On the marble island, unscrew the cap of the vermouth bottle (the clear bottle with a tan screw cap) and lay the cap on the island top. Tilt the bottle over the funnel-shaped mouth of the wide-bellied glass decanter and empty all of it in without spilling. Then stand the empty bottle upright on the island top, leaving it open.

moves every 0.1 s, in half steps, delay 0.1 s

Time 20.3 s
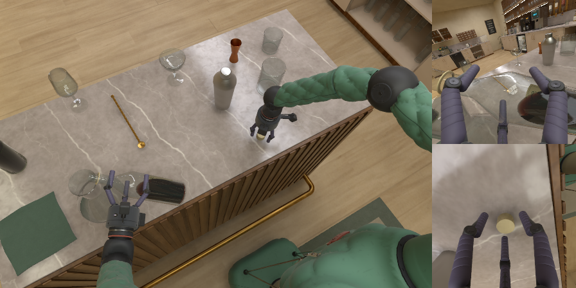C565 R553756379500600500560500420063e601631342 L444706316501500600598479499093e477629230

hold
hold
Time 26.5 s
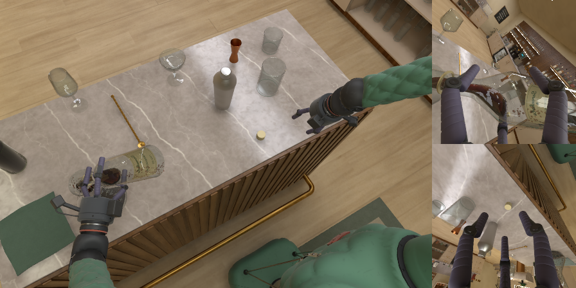C565 R578706365482595525527529408063e636580319 L432685317502500600509400500093e476616228

L482484499500498478500
L489488498499500486500
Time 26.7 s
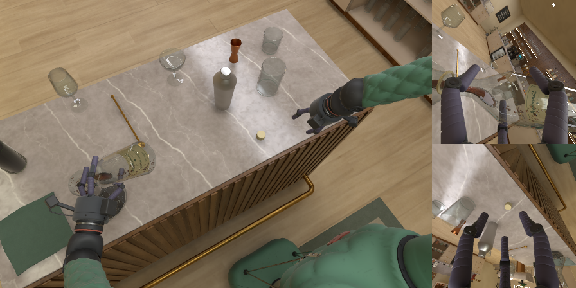C565 R578706365482595525527529408063e636580319 L430685317502500600502400500093e476616228

L498492498501500492500
hold
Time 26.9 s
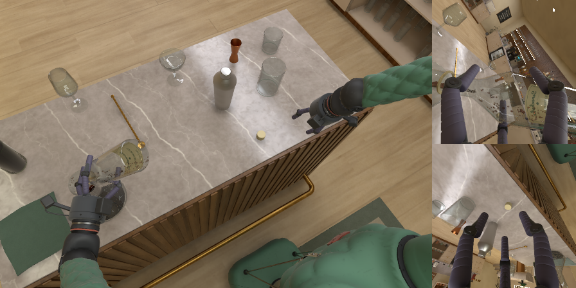C565 R578706365482595525527529408063e636580319 L429684317502500600497400500093e476616228

hold
hold
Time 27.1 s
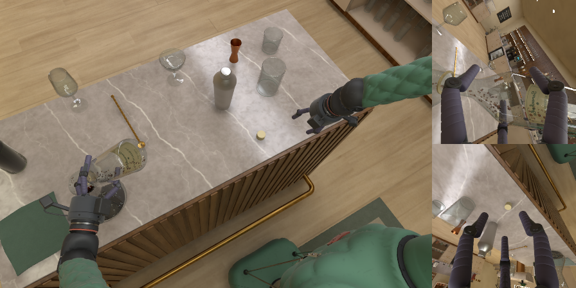C565 R578706365482595525527529408063e636580319 L428684317502500600496400500093e476616228

L504494499500500498500
hold
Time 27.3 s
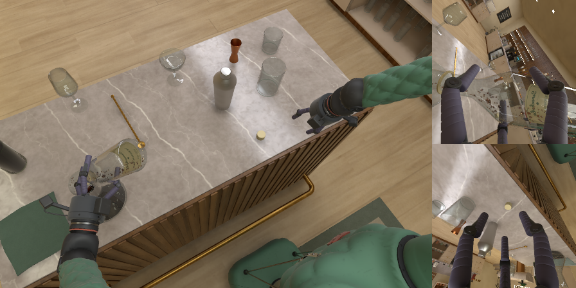C565 R578706365482595525527529408063e636580319 L428684317502500600496400500093e476616228

hold
hold
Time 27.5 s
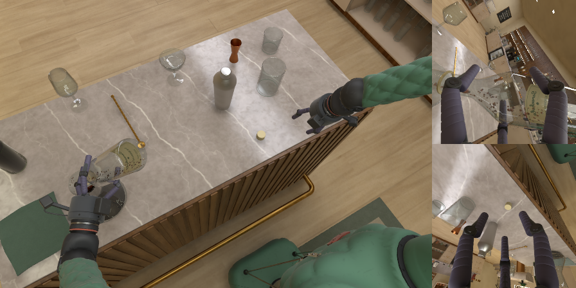C565 R578706365482595525527529408063e636580319 L428684317502500600495400500093e476616228

hold
hold
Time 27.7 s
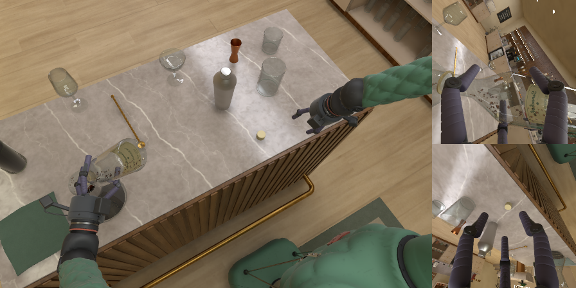C565 R578706365482595525527529408063e636580319 L428684317502500600495400500093e476616228

hold
hold
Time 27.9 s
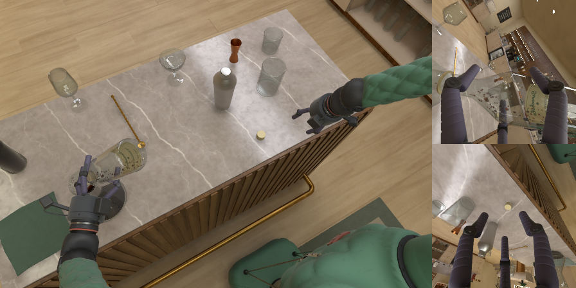C565 R578706365482595525527529408063e636580319 L428684317502500600495400500093e476616228

hold
hold
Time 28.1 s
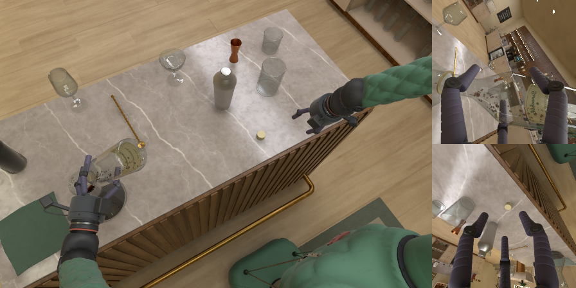C565 R578706365482595525527529408063e636580319 L428684317502500600495400500093e476616228

hold
hold
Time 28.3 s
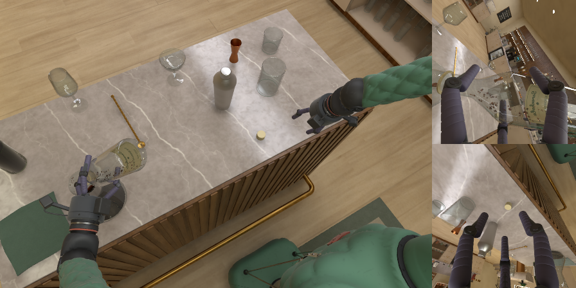C565 R578706365482595525527529408063e636580319 L428684317502500600495400500093e476616228

hold
hold
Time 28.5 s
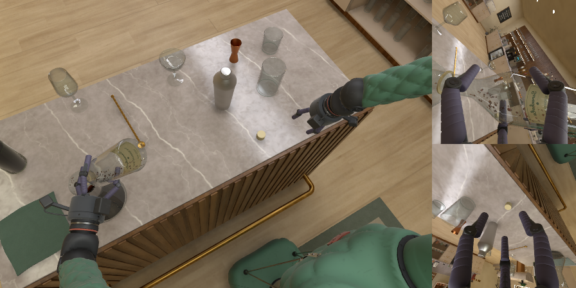C565 R578706365482595525527529408063e636580319 L428684317502500600495400500093e476616228

hold
hold
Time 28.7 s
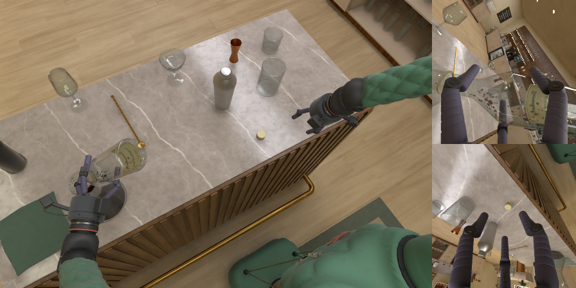C565 R578706365482595525527529408063e636580319 L428684317502500600495400500093e476616228

hold
hold
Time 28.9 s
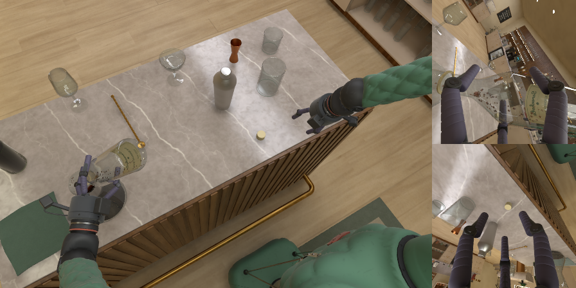C565 R578706365482595525527529408063e636580319 L428684317502500600495400500093e476616228

hold
hold
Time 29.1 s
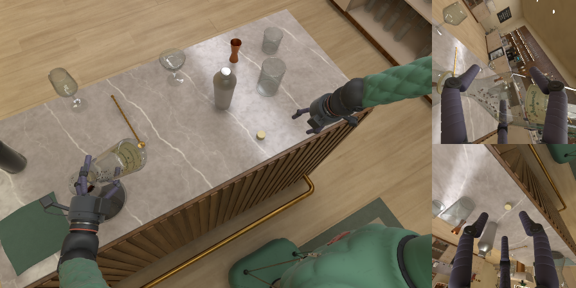C565 R578706365482595525527529408063e636580319 L428684317502500600495400500093e476616228

L510496498501500504500
L516498499500500512500
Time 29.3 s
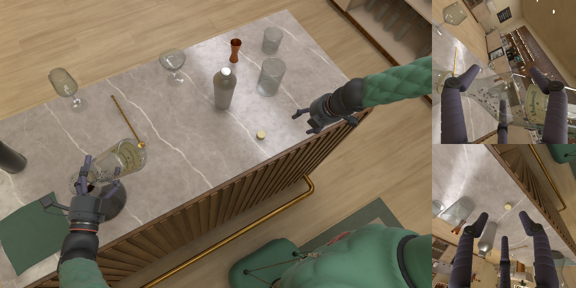C565 R578706365482595525527529408063e636580319 L428684317502500600495400500093e476616228

L528502499500500522500
L536506499500500533500
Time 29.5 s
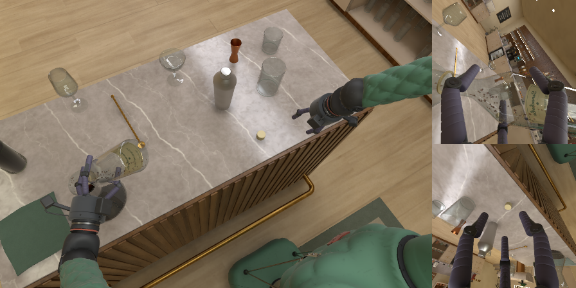C565 R578706365482595525527529408063e636580319 L429684317502500600499400500093e476616228

L542508498501500538500
L542510498500500545500
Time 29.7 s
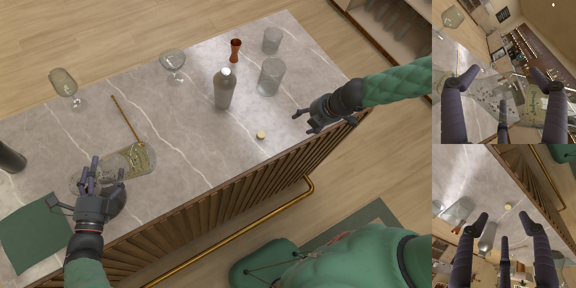C565 R578706365482595525527529408063e636580319 L432685317502500600508400500093e477615228

L540512499500500545500
L536514497500500545500
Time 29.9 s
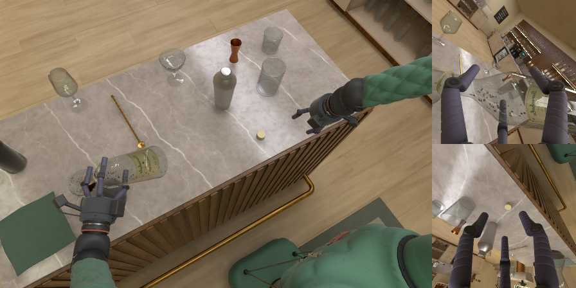C565 R578706365482595525527529408063e636580319 L436687317501500600526403500093e478615228

L532516498500502545500
L530520498500502545500
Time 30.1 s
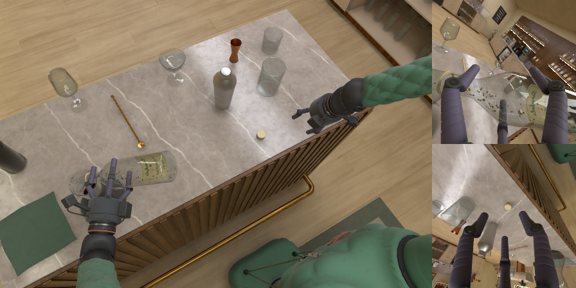C565 R578706365482595525527529408063e636580319 L439689317501500600540408500093e478615228

L526520497502500544500
L524518498502500542500
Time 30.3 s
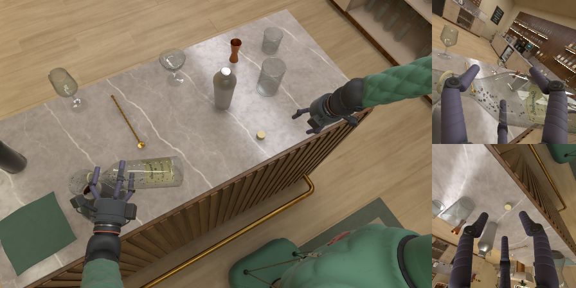C565 R578706365482595525527529408063e636580319 L441691317502500600553415499093e478617228

L524512500502500542500
L525506503500500545500
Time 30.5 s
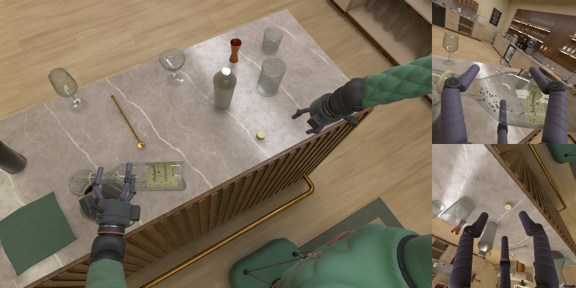C565 R578706365482595525527529408063e636580319 L443693316502500600564423499093e478618228

L525504505500500545500
L526504507500500545500
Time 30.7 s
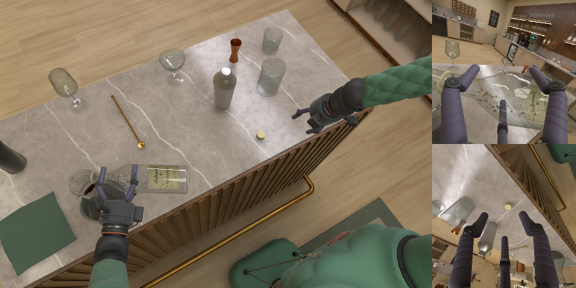C565 R578706365482595525527529408063e636580319 L445694317502500600575434499093e479618229

L526506509500502545500
L525506512500500545500
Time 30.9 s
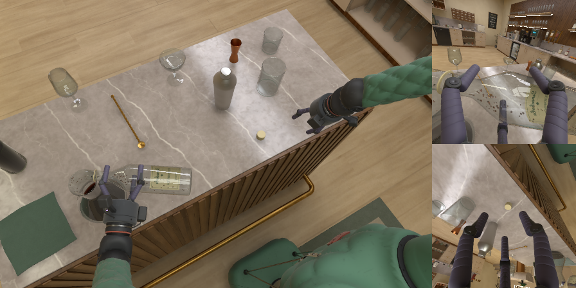C565 R578706365482595525527529408063e636580319 L447695318502500600584445499093e479619229

L523508514500500545500
L521510516500500545500
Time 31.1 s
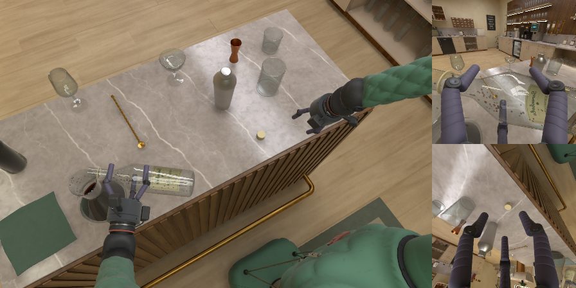C565 R578706365482595525527529408063e636580319 L448696318502500600589455498093e479619230

L519512517500502545500
L519514517500500545500
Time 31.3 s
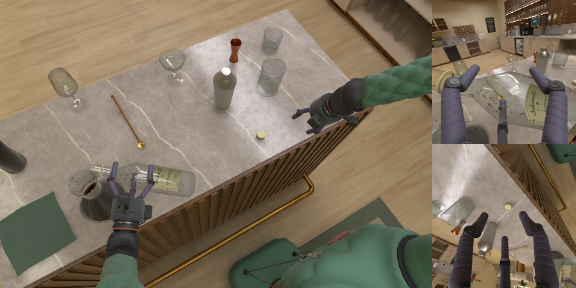C565 R578706365482595525527529408063e636580319 L450698320502500600596472498093e480621231

L517514517500500545500
L518516519500500545500
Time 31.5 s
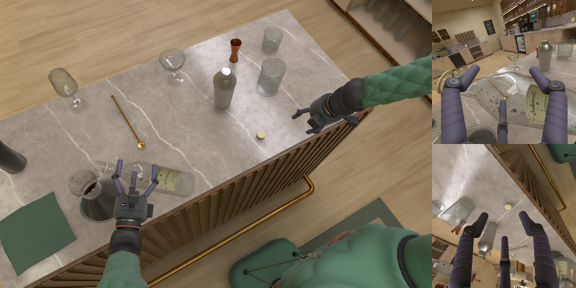C565 R578706365482595525527529408063e636580319 L451699322502500600599486498093e480622233

L516516519500500545500
L516518519500502545500
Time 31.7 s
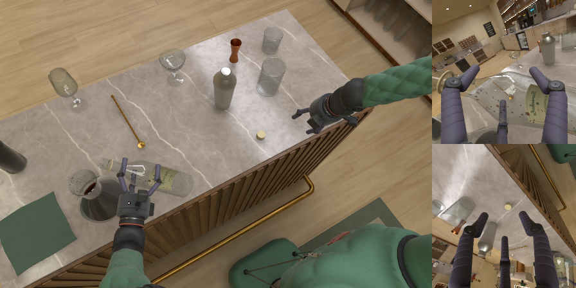C565 R578706365482595525527529408063e636580319 L452701323502500600600497498093e480623233

L513516518500500545500
L512516518501500547500
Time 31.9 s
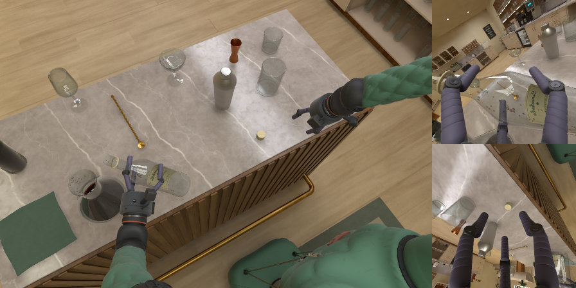C565 R578706365482595525527529408063e636580319 L453703325502500600599511498093e481625235

L513518516501500547500
L511518514501500547500
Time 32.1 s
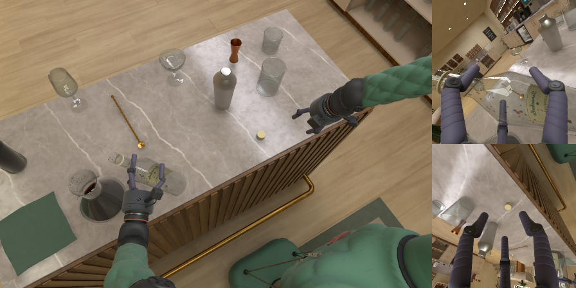C565 R578706365482595525527529408063e636580319 L454705327502500600596530498093e481628237

L508516513501500547500
L508516513500500545500
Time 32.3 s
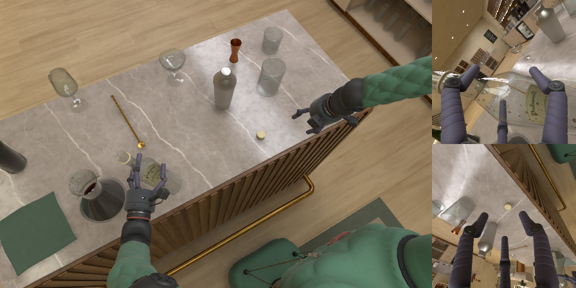C565 R578706365482595525527529408063e636580319 L455707328502500600592540498093e481629237

L508518511500500543500
L507518507499500539500
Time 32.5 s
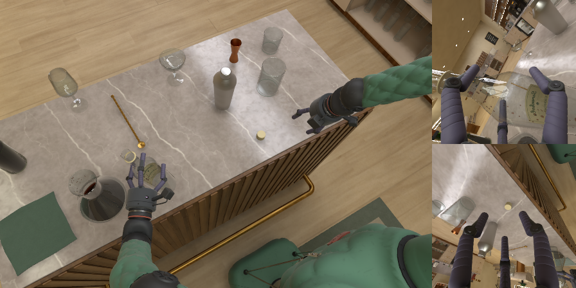C565 R578706365482595525527529408063e636580319 L455709330502500600583556499093e482632239

L505520503500500531500
L506524501500500520500
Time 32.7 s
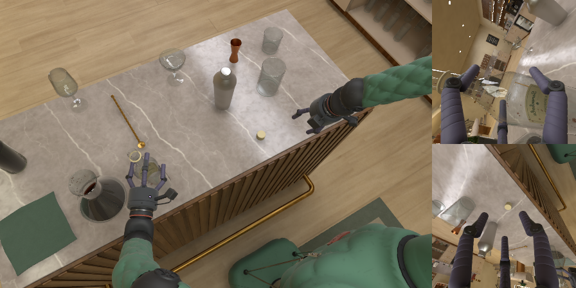C565 R578706365482595525527529408063e636580319 L455711330502500600576565499093e482634239

L504524499500500512500
L504522499
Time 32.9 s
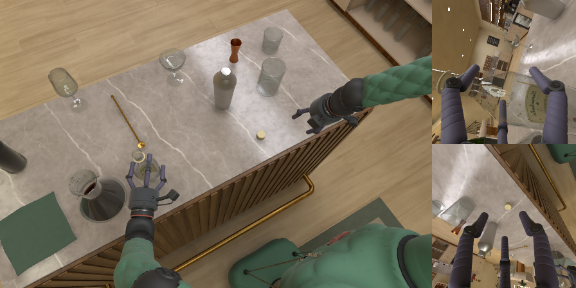C565 R578706365482595525527529408063e636580319 L456713331502500600573569499093e482636239

L504518499
L504512499
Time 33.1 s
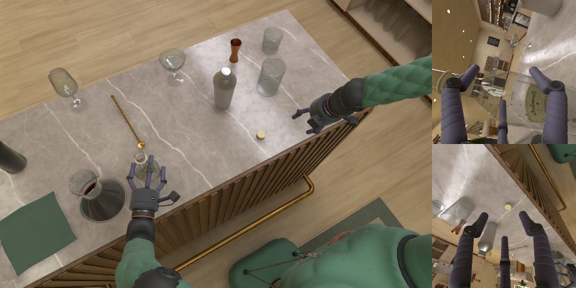C565 R578706365482595525527529408063e636580319 L456716331502500600571570499093e482638240

L504506499
L502500498500500502500
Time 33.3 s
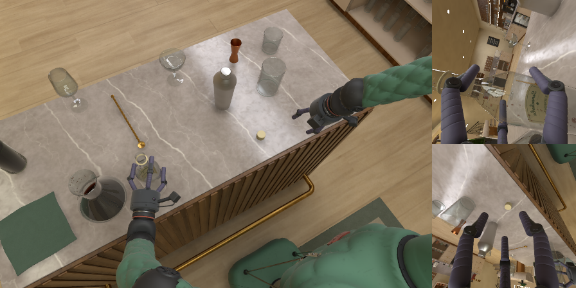C565 R578706365482595525527529408063e636580319 L456718331502500600571570499093e482640240

hold
hold
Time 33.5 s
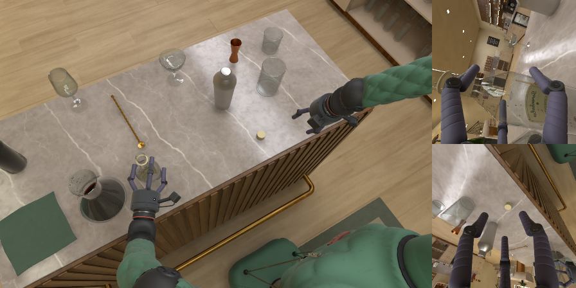C565 R578706365482595525527529408063e636580319 L456719331502500600571571499093e482641240

L504494499
hold
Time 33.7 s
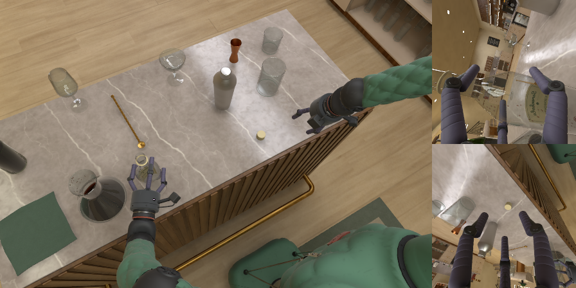C565 R578706365482595525527529408063e636580319 L455719331502500600570571499093e482641240

hold
L504496499500500502510
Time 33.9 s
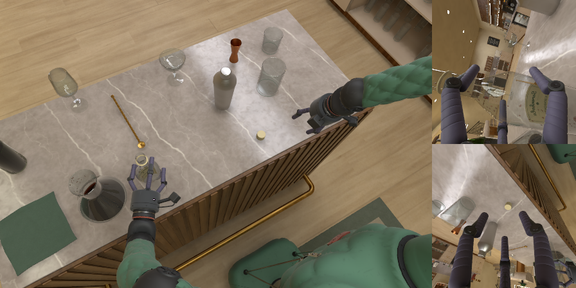C565 R578706365482595525527529408063e636580319 L455719331502500600570571499093e482640240

hold
hold
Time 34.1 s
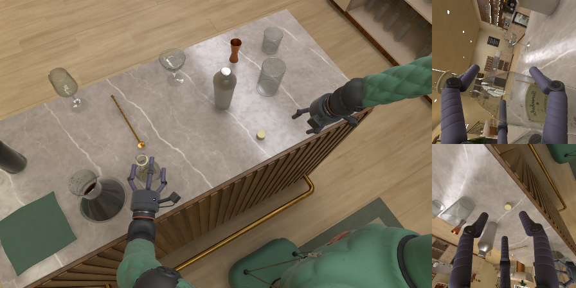C565 R578706365482595525527529408063e636580319 L456719331502500600570571499093e482641240

hold
hold
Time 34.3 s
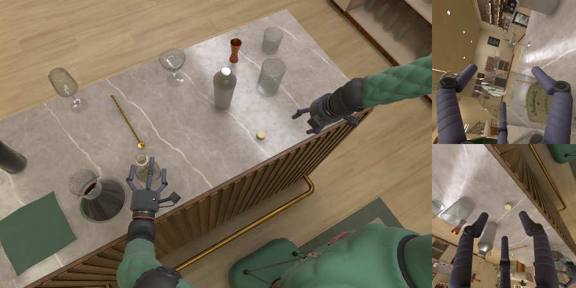C565 R578706365482595525527529408063e636580319 L455718331502500600570572499102e482641240

hold
L504494497
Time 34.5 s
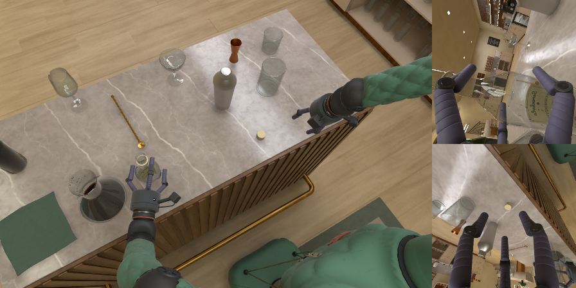C565 R578706365482595525527529408063e635580319 L456718331502500600570572499102e482641240

L505488495
L504478487
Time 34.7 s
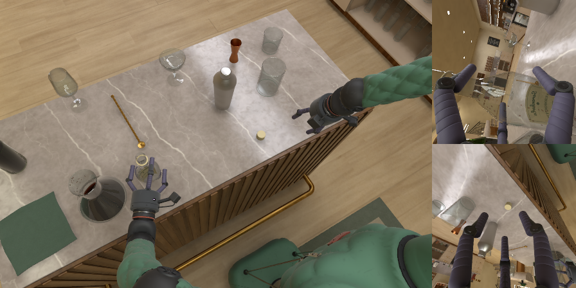C565 R578706365482595525527529408063e635580319 L456718331502500600570571499102e482640240

L504470477
L503464461
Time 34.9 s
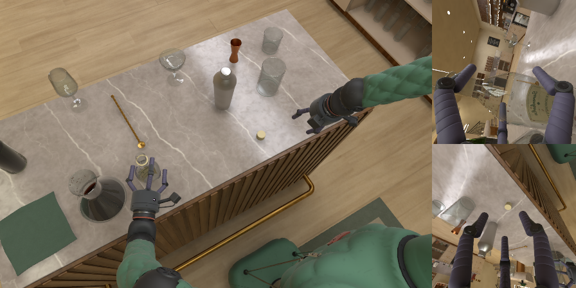C565 R578706365482595525527529408063e636580319 L456717330502500600570571499102e482638239

L504464442
L500466423
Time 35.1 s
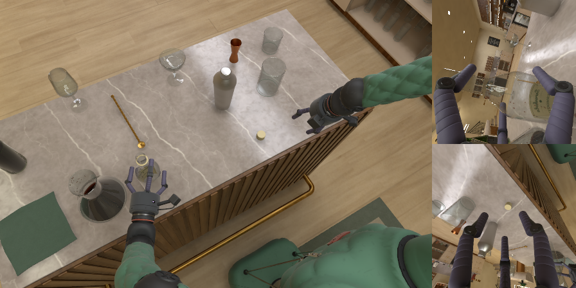C565 R578706365482595525527529408063e636580319 L456715327502500600570571499102e482636237

L500466404
L499466396
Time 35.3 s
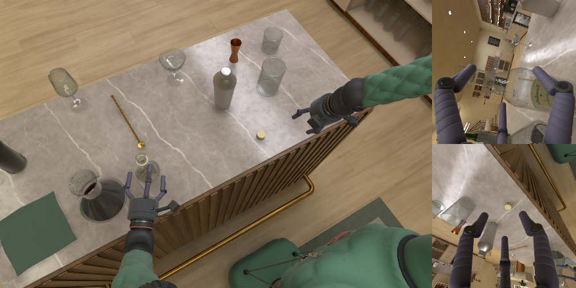C565 R578706365482595525527529408063e636580319 L456711319501500600570571499102e481631230

L499468398
L501474418
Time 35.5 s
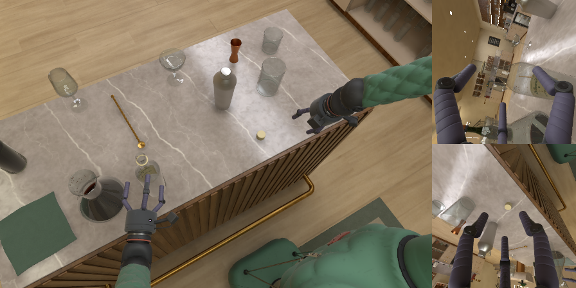C565 R578706365482595525527529408063e636580319 L455709312501500600570571499102e481629227

L502482447
L503488473
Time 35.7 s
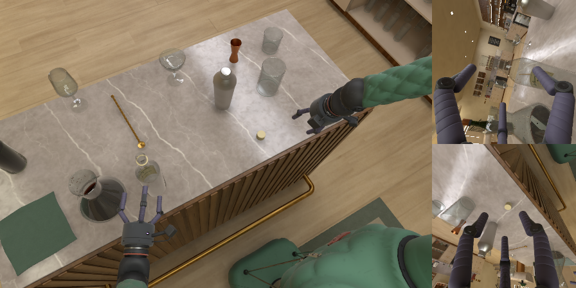C565 R578706365482595525527529408063e635580319 L455707304501500600570572499102e481626222

hold
hold
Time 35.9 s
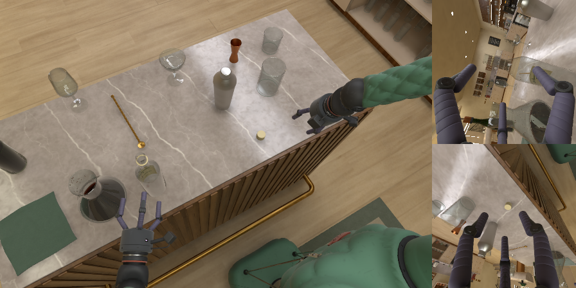C565 R578706365482595525527529408063e635580319 L455706301502500600570571499102e482625220

hold
hold
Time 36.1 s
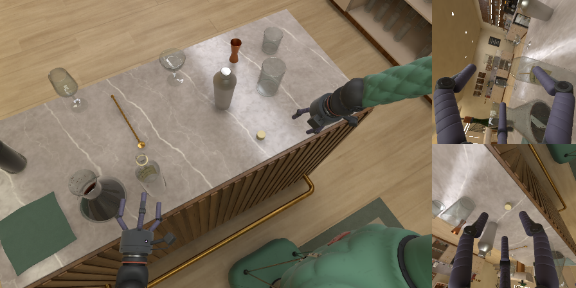C565 R578706365482595525527529408063e635580319 L455706301502500600570571499102e482625220

hold
hold
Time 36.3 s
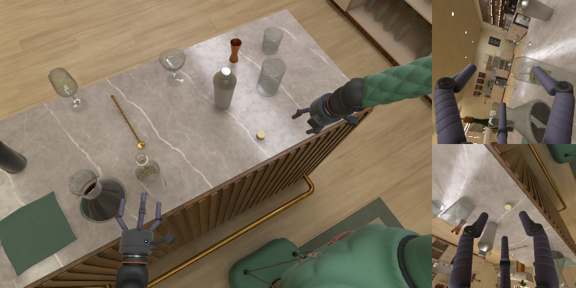C565 R578706365482595525527529408063e635580319 L455706301502500600570571499102e482625220

hold
hold
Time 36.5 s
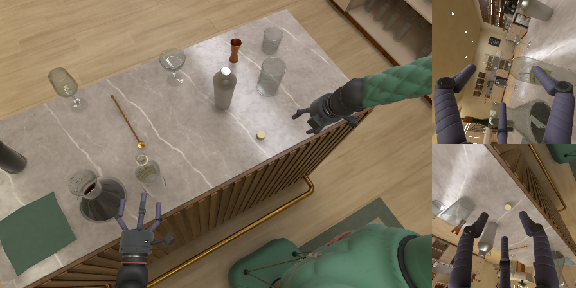C565 R578706365482595525527529408063e635580319 L455706301502500600570571499102e482625220

hold
hold
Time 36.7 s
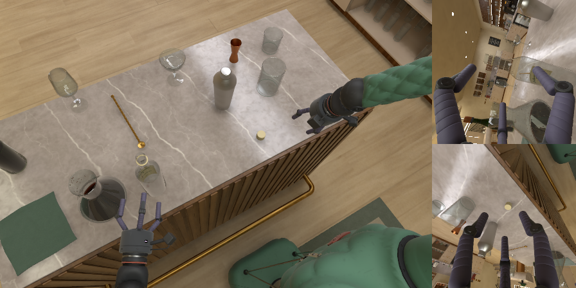C565 R578706365482595525527529408063e635580319 L455706301502500600570571499102e482625220

hold
hold
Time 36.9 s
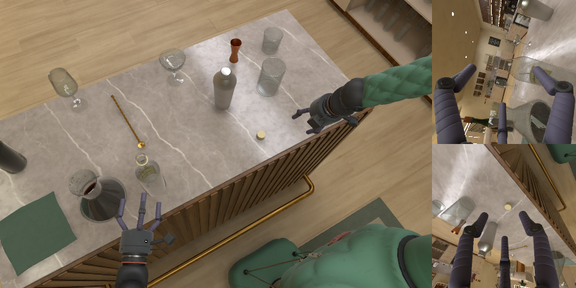C565 R578706365482595525527529408063e635580319 L455706301502500600570571499102e482625220

hold
hold
